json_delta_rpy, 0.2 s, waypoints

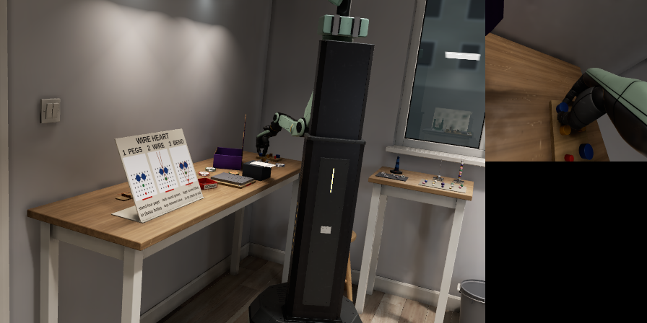R 680 251 37, 0 0 -100, 84 54 0, 8, tips 19 36 148, 21 75 150, 8 52 81, -13 49 72. Base. Camera -2255 495 581, 98 -4 -20, -3 -100 9

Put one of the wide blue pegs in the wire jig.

{"arm": {"position": {"x": 0.1, "y": 0.1, "z": 6.9}, "grip": 0.00, "thumb": {"thumb_x": 2.0, "thumb_y": 16.0, "thumb_z": -4.0}, "index": {"index_x": 1.9, "index_y": -14.2, "index_z": -4.5}, "middle": {"middle_x": 0.0, "middle_y": -0.2, "middle_z": -2.8}, "ring": {"ring_x": 0.0, "ring_y": 1.0, "ring_z": -2.1}}, "base": {"forward": 0.1, "left": 0.0, "turn_left": 0.0}}
